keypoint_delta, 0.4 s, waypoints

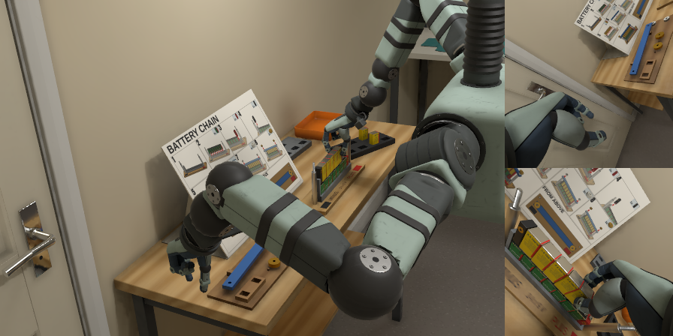R 182 726 1582, -1 100 1, -88 -1 48, 18, tips 12 23 104, 19 53 106, 5 53 105, -8 36 47. L -140 629 880, 0 100 0, 64 -1 -77, 16, tips 13 -19 105, 13 -60 105, 5 -36 62, -9 -34 55. Base. Camera 1623, -3 43 90, 100 7 0

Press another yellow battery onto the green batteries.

R503464508509500494491500505t501495500i501506500m500506500r500498507 L500500500503500497497500504t500500500i500501500m500500500r500500499 B500500500
